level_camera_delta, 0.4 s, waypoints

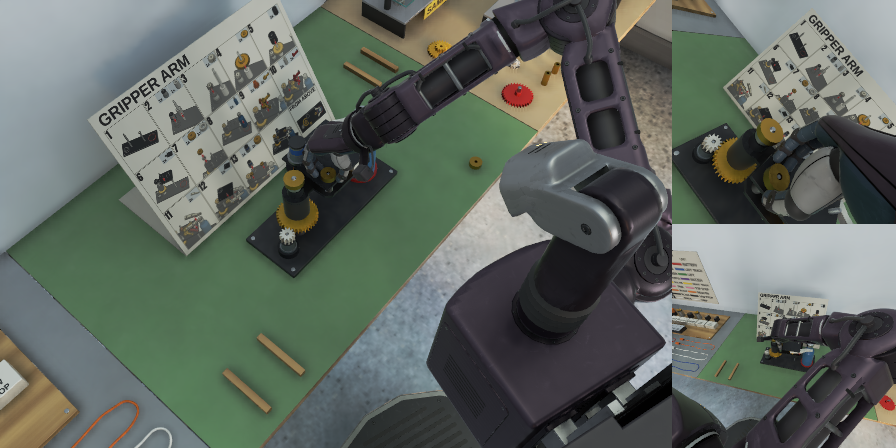R -14 846 625, 1 100 0, -90 1 44, 27, tips 11 19 104, 20 59 105, 5 59 105, -8 33 50, -18 33 45. Base. Camera 1022, 0 85 53, 100 0 0

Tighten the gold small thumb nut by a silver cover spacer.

R499499501500438501499t502500500i500500500m501500500r500501504l500499503 B500500500
